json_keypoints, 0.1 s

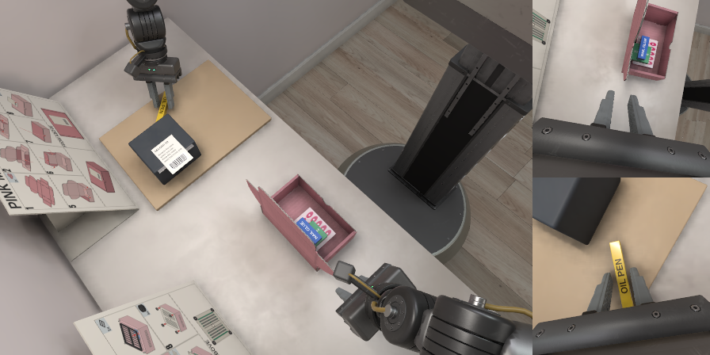R 513 -552 29, 32 27 -91, 65 -76 0, 29. L 525 101 156, -1 -42 -91, -100 1 0, 23. Base. Camera 658 107 864, -22 -34 -91, -74 67 -7
{"right": {"points": [475.0, -585.0, 138.1, 497.4, -533.8, 29.1, 529.1, -571.1, 29.1]}, "left": {"points": [526.3, 151.8, 265.3, 503.8, 101.6, 156.5, 546.7, 101.0, 156.4]}, "base": [0.0, 0.0, 0.000]}

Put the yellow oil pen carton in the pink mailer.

{"right": {"points": [474.9, -584.6, 137.9, 498.4, -534.6, 28.9, 528.1, -569.6, 28.9]}, "left": {"points": [526.4, 151.8, 265.2, 503.8, 101.6, 156.4, 546.7, 101.0, 156.2]}, "base": [-0.2, 0.0, 0.000]}
